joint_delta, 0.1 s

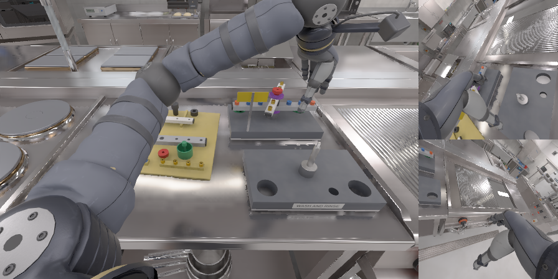R joints 125 69 -79 108 -88 98 -140, 458 -329 350, 0 0 -100, 100 0 0, 96, tips 15 -12 123, 21 106 124, 4 106 125, -13 107 122, -28 104 102. L joints 96 36 -63 95 66 -98 51, 593 160 273, 0 0 -100, -100 0 0, 96, tips 15 12 123, 21 -106 124, 4 -105 125, -13 -107 122, -28 -104 102. Torso joints 677. Base. Head 41 39. Camera 114 56 499, 58 51 -64, 66 -75 0

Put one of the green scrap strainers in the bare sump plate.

L500500500500500500500482i495500500m501552475r501551484l504536503 B500500500
